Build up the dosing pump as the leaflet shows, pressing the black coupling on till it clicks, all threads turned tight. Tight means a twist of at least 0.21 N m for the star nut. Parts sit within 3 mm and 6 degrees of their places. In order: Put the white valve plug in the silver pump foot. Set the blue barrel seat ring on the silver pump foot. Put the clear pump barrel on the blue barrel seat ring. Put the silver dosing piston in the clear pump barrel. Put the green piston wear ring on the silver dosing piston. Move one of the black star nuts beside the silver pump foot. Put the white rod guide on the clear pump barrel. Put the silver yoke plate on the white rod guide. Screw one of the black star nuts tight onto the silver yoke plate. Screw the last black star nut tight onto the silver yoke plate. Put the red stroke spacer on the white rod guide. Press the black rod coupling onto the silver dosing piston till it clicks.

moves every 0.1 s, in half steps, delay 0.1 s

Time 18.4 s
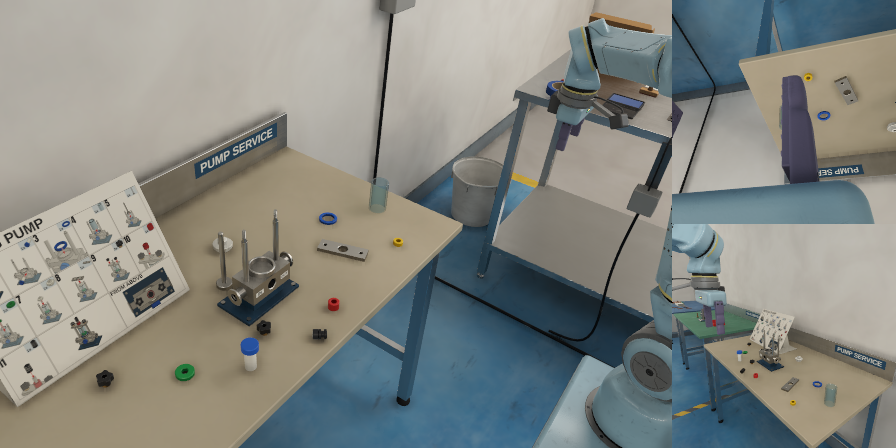C536 R617640511500600500439500421072e632579431

hold
B505500500
B518500500
B534500500
B544500500
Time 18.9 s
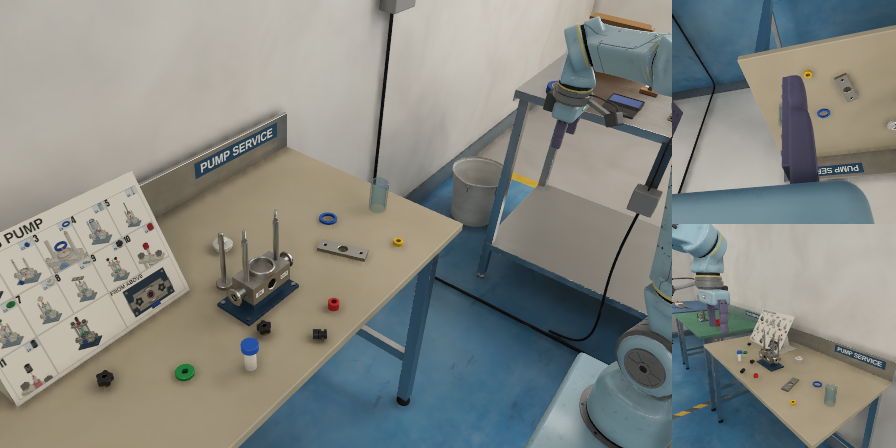C536 R613640513500600501439500421072e629579433

B544500500
B535500500
hold
B501500505
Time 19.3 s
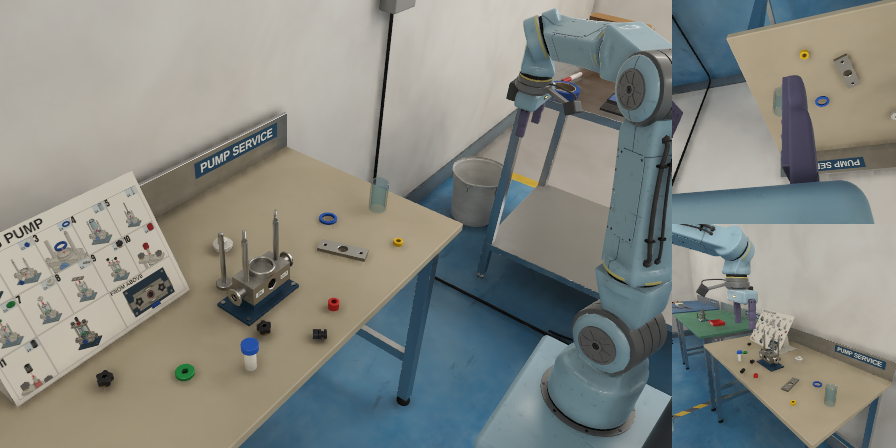C536 R599640524500600500439500421072e615579444

B498500519
B499500537
B500500551
B500500556
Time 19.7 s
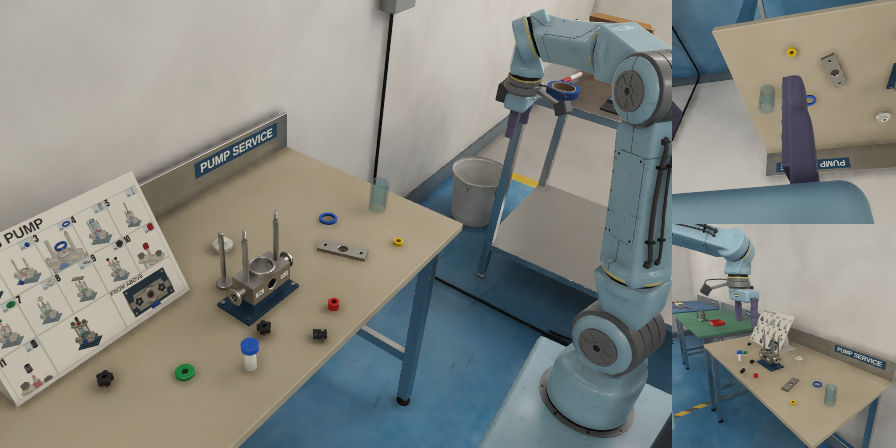C536 R592640521500600500445500416072e614579443

B500500551
B500500537
B500500518
hold
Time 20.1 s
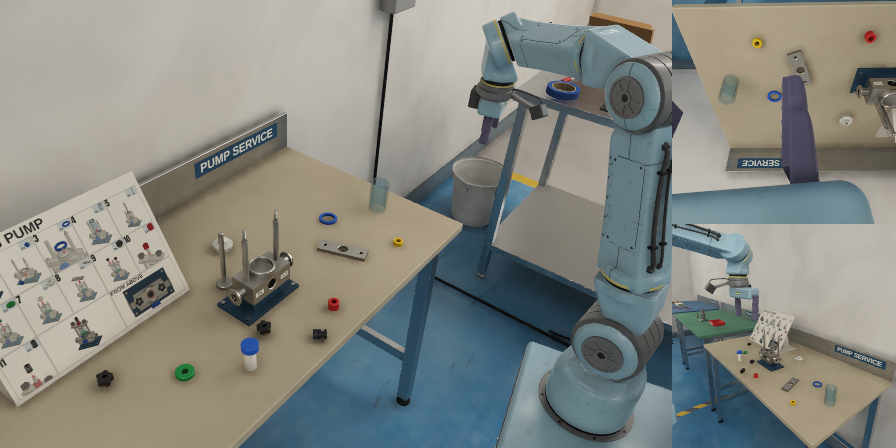C536 R578640514500600500457500410072e610579440

hold
hold
hold
R489508494499496503500
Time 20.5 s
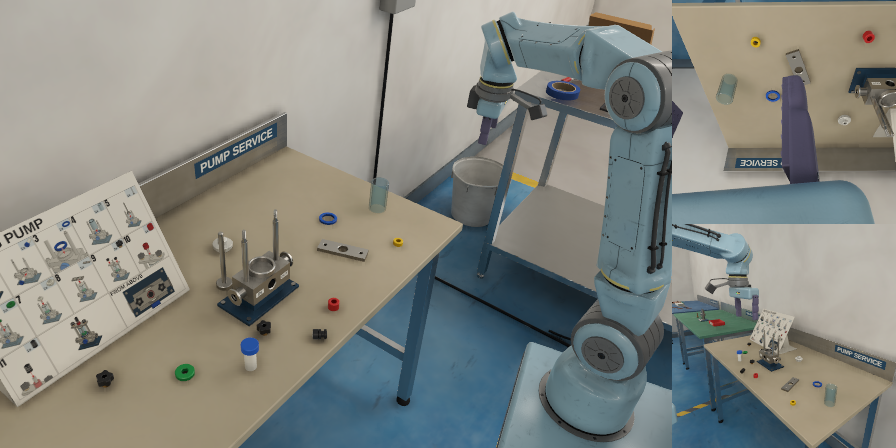C536 R578640514500600500457500410072e609579439

R472518485500490504500
R453534474499484507500
R435546464498478512500
R424554458496474512500
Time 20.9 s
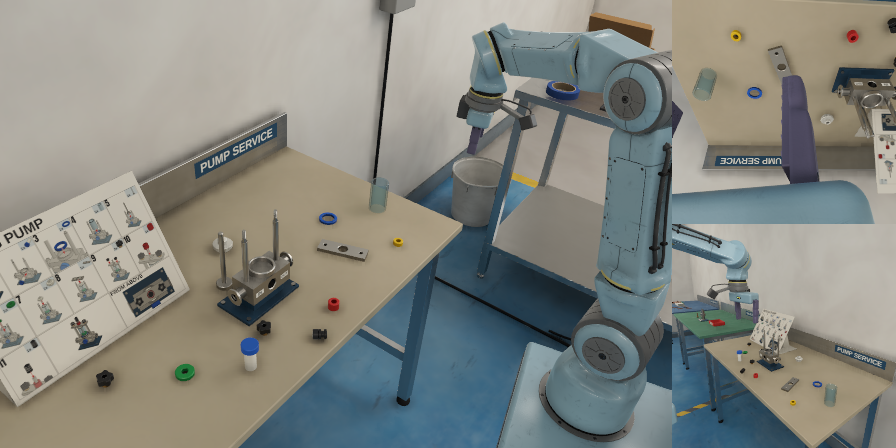C536 R571646510496600499466498406072e609579439

R422556457497472514500
R419558455497472514500
R421556455497472514480
R421556455497472514500
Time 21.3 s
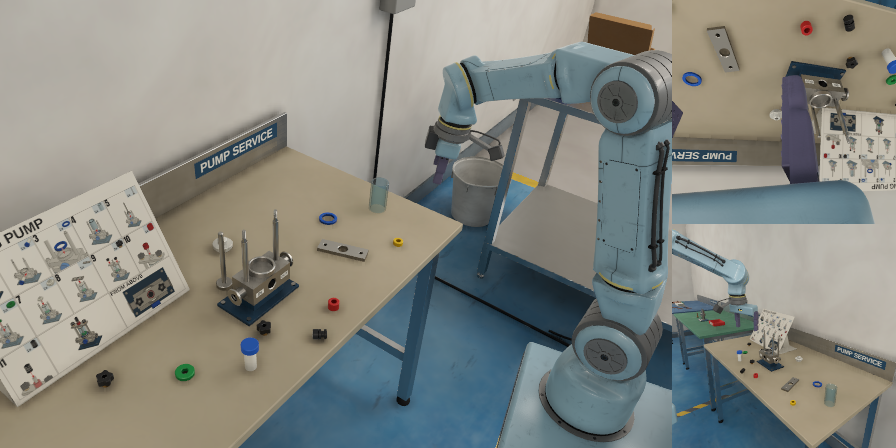C536 R554658500487599495486493401072e605580440

R421558455495474515500
R419558455495472515500
R421558455497472514500
R421558455497472514500
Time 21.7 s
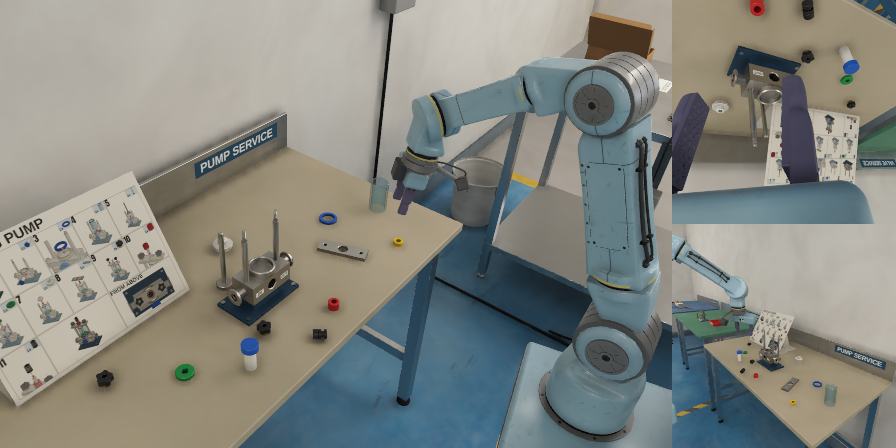C536 R536670490478597488509490401052e597582443

R418558454498472516500
R419556455498472516500
R421556455497472514500
R421558455495472515500
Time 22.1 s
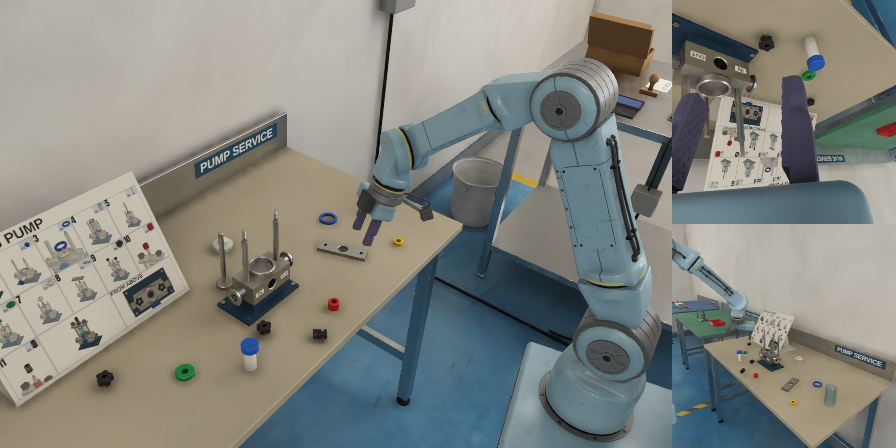C536 R519683480471594481531490405052e587587448

R422556457495472515500
R422556457497472514500
R418558454497472514500
R421558455495472515500
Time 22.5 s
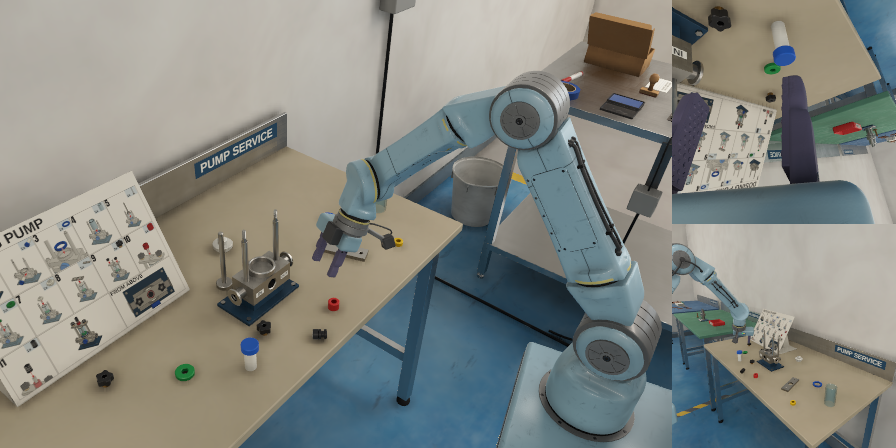C536 R502696470467590471551491415052e575595455

R423556456496474517500e440556529
R422556457498474516500
R421556455497472514500
R427556459497474514500
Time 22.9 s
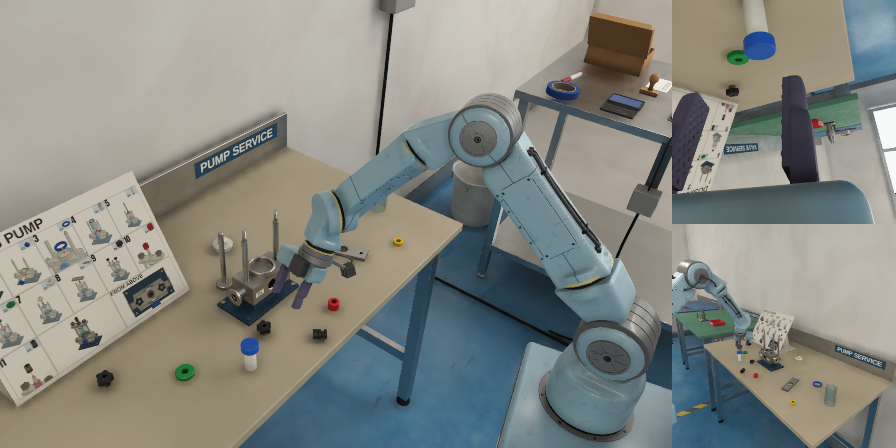C536 R485708460465586462568496427052e562607461

R436552466496478512500
R456538477497484510500
R476524488500492504500
R491510495
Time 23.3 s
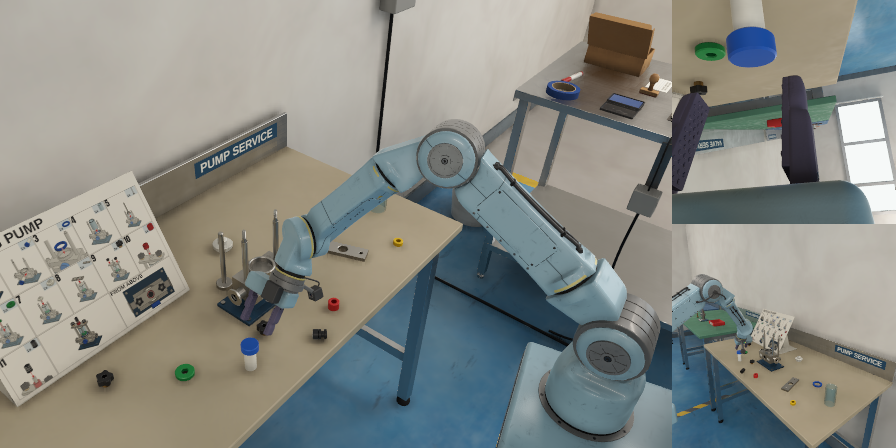C536 R473718453465582455579499438052e551621466

hold
hold
hold
R496504495
R490512491
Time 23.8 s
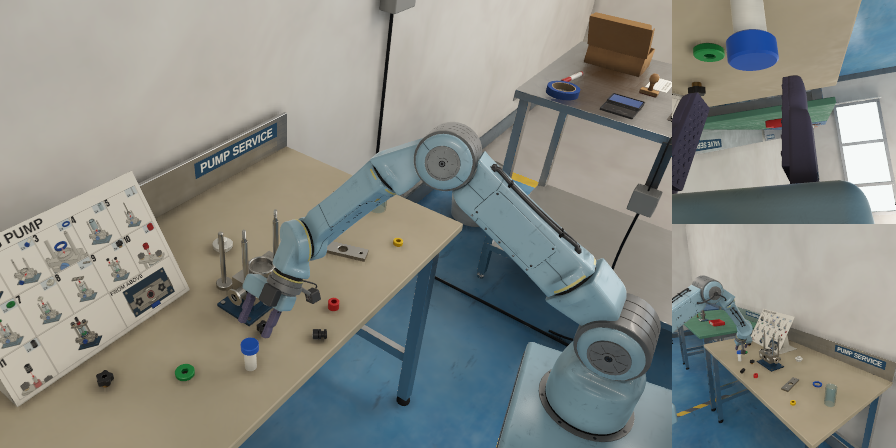C536 R473718452465582455579500439052e550622466

R486522486
R488528486
R491528489
R493524494
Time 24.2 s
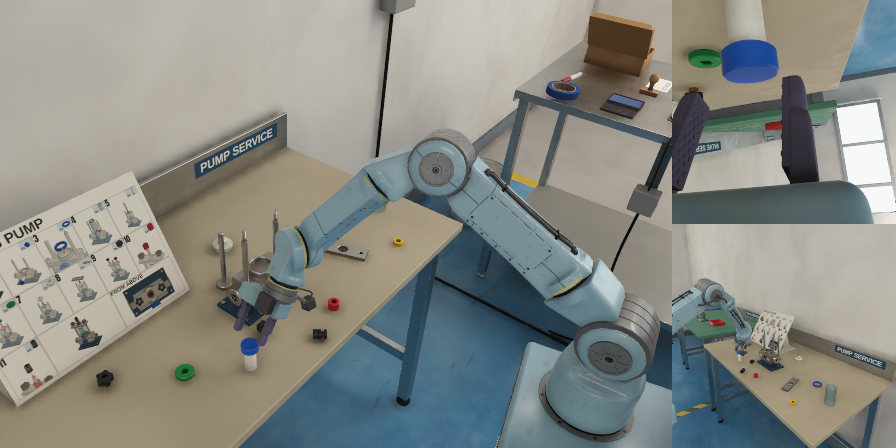C536 R470722450465582455579500439052e548625465

R495516498
R497508499
R498504501
R498500501500498500473
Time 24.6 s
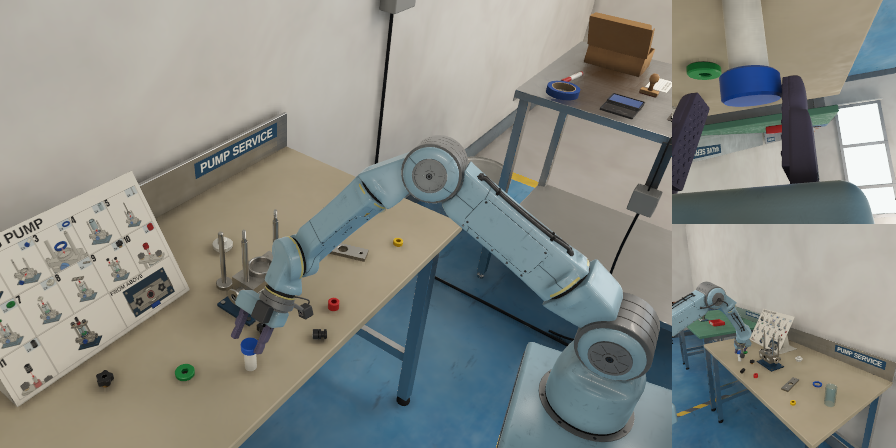C536 R469726449465582455579500439052e546628465

hold
hold
hold
hold
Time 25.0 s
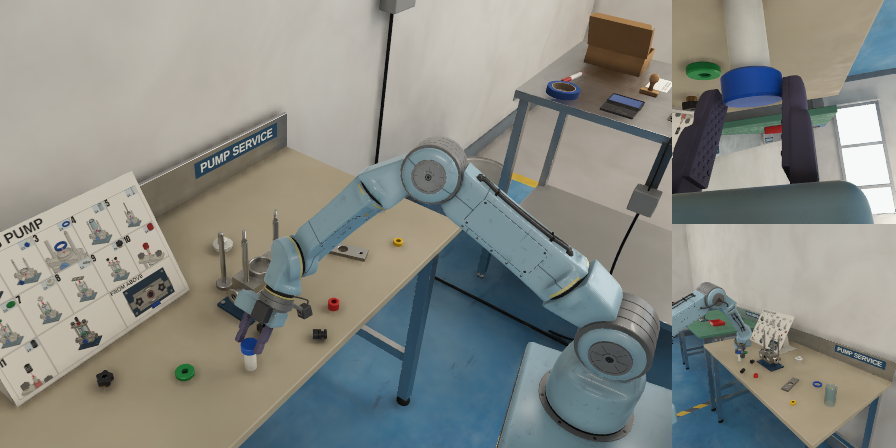C536 R469726449465582455579500439035e546629465

hold
hold
R502492499
R504482500501500502500
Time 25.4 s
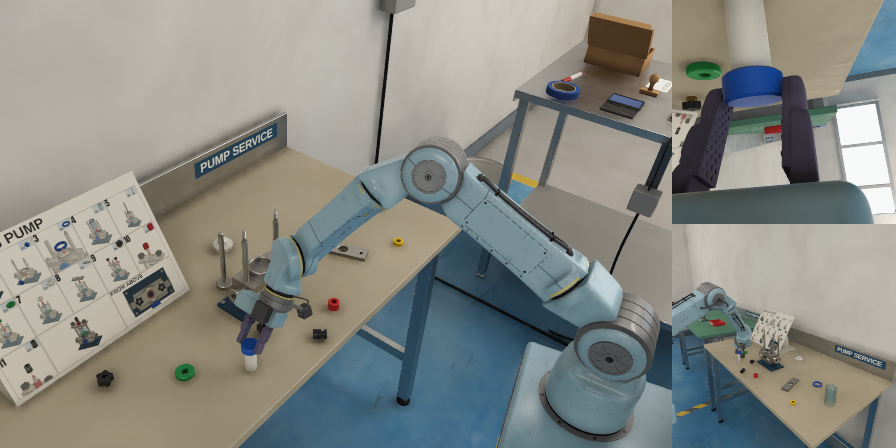C536 R469726449465582455579500439034e546629465

R509472507510494503500
R513470516521486504500
R520472527535476505500
R525482535543470504500
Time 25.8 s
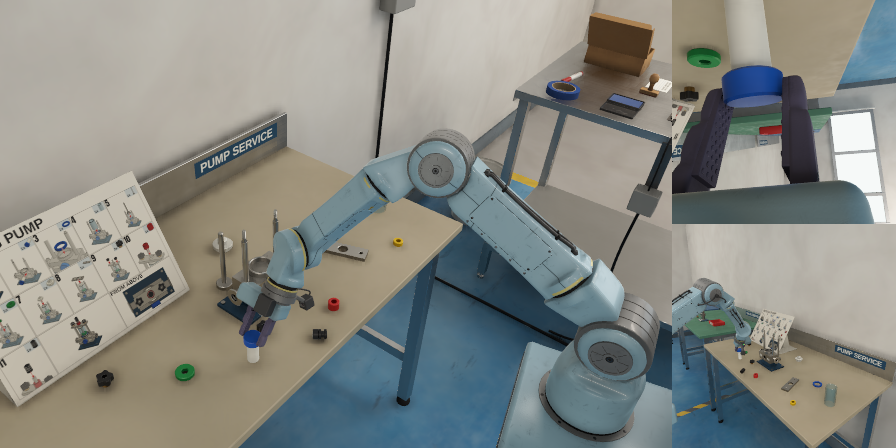C536 R471721451466585459582506443034e548623463

R527492539547466504500
R527500539550464505500
R527506541550464505500
R527512541550466505500
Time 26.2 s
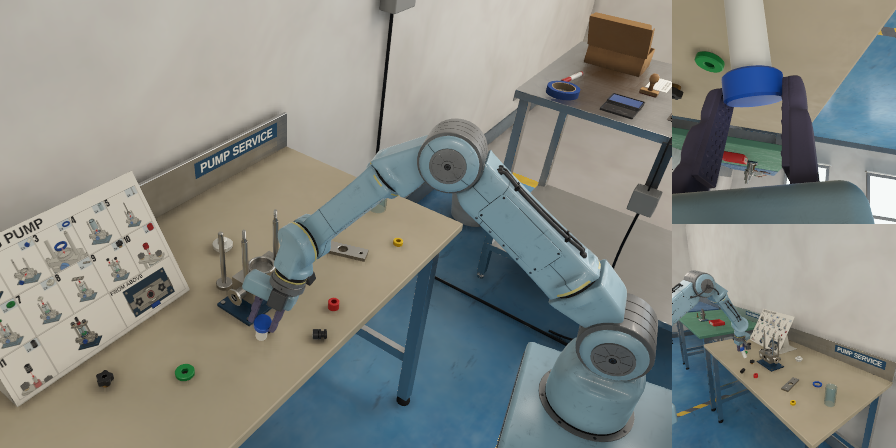C536 R476719459469593482592525470034e550616455

R526516543550464505500
R526514541551464507500
R527512539551466507500
R527512539550466505500
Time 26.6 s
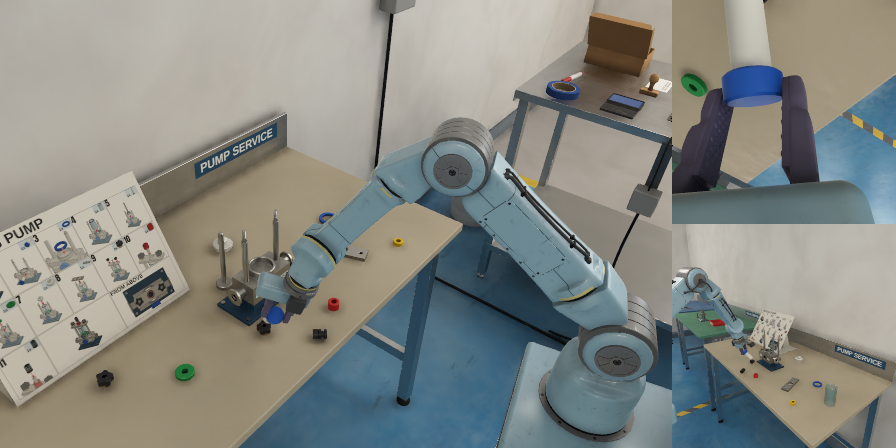C536 R482722468466594509594534507034e550612447

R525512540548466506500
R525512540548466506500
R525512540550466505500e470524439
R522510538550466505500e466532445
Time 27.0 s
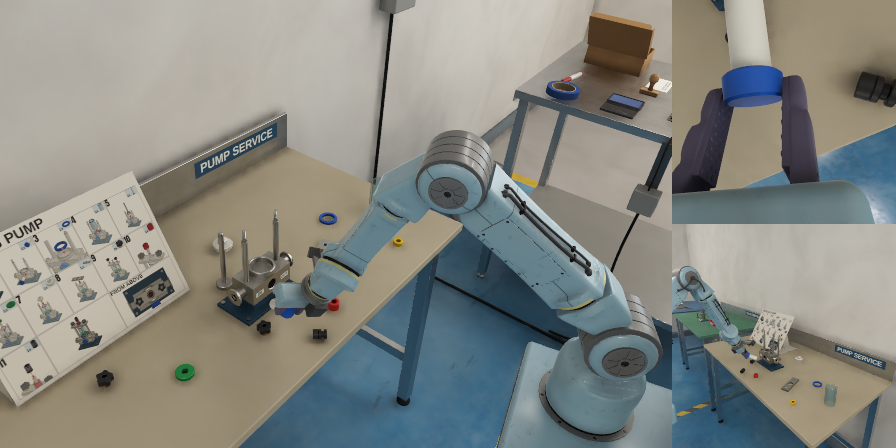C536 R487724477456584531586529542034e546613435

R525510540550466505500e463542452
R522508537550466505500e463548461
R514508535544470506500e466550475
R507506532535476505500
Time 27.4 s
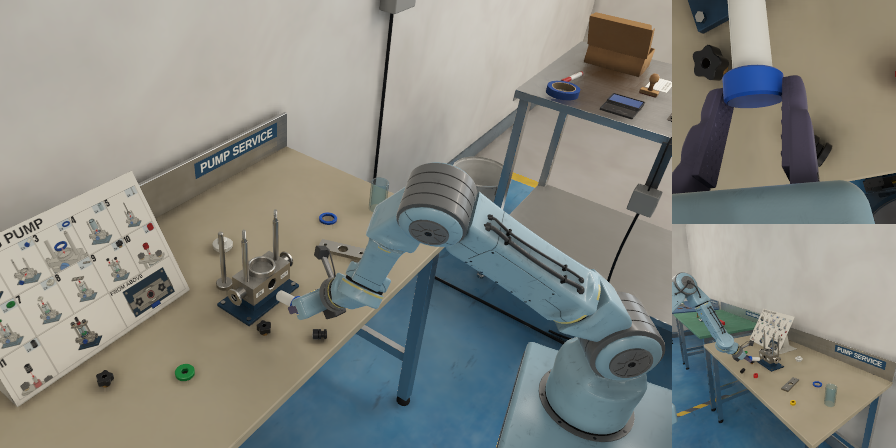C536 R492726485442568546570512570034e539621425

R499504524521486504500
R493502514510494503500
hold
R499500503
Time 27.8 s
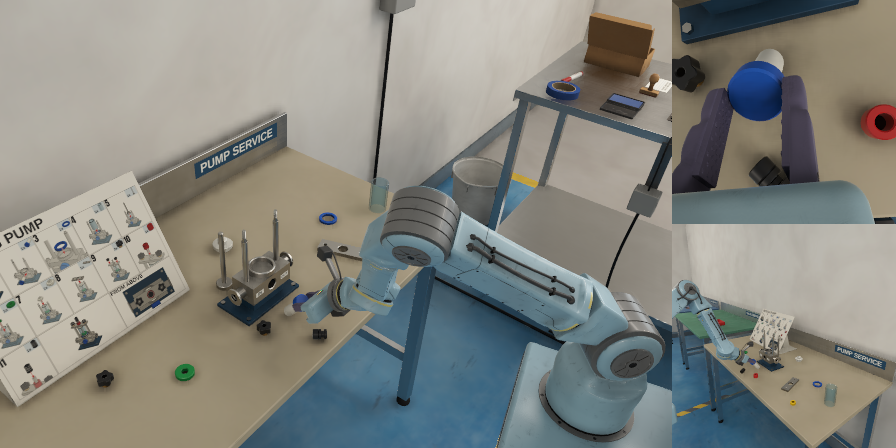C536 R492727490435557550561500579034e534629424

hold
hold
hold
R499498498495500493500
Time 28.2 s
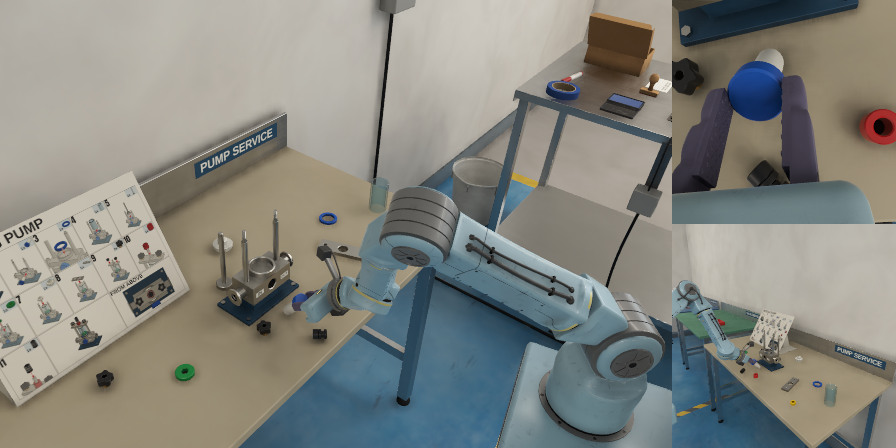C536 R492727490435557550561500579034e534629424

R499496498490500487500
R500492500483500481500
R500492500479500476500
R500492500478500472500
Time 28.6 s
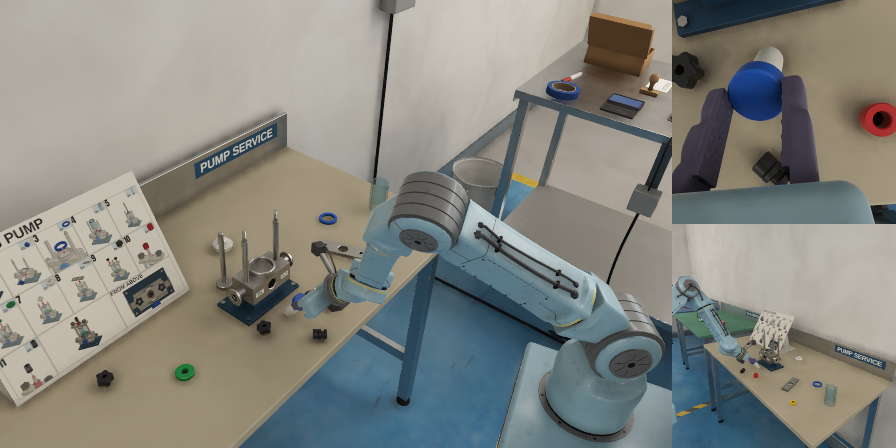C536 R492726490442568544561501579034e537624427

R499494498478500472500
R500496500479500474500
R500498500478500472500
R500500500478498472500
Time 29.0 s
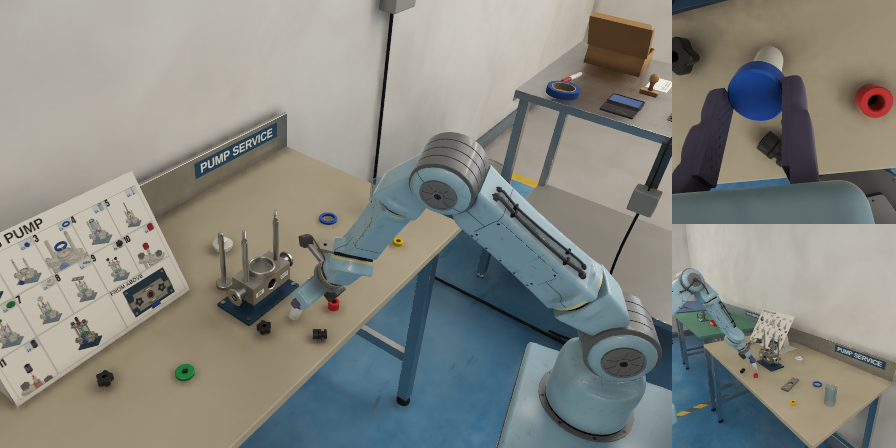C536 R492725490458584533561500579034e545615441

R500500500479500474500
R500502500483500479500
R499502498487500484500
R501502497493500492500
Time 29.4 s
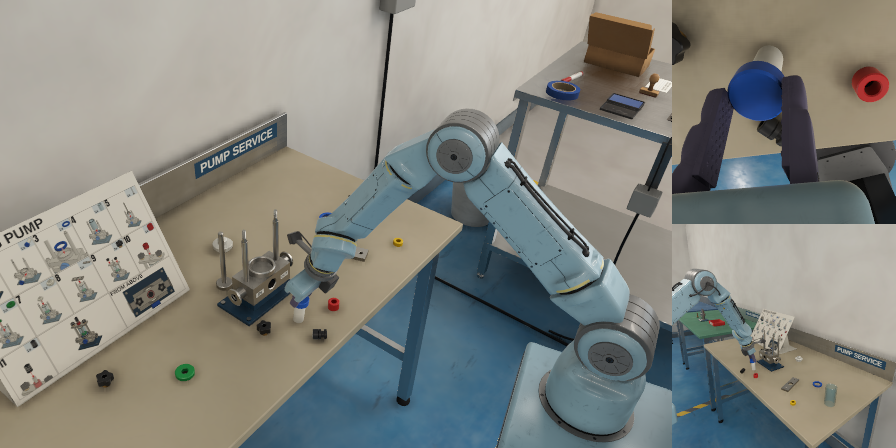C536 R492725490474594520561500579034e554615461

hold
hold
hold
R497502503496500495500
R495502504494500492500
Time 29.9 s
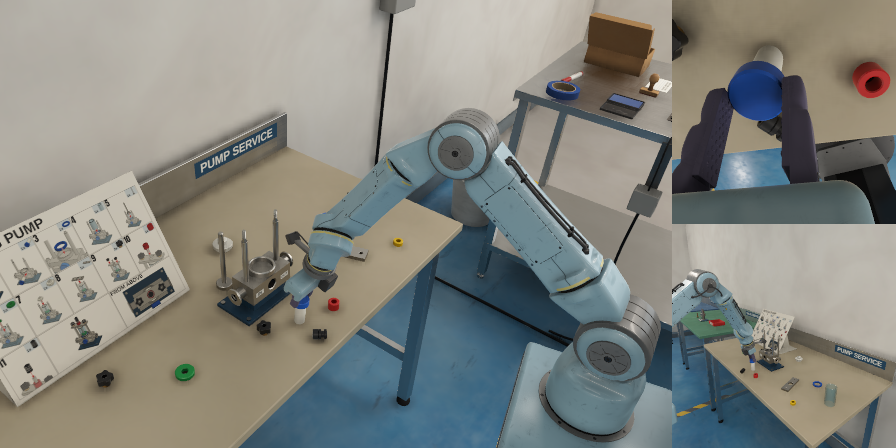C536 R492726490476595518561500579034e555616464

R497502503495500493500
R498502501499500498518
hold
R501502502
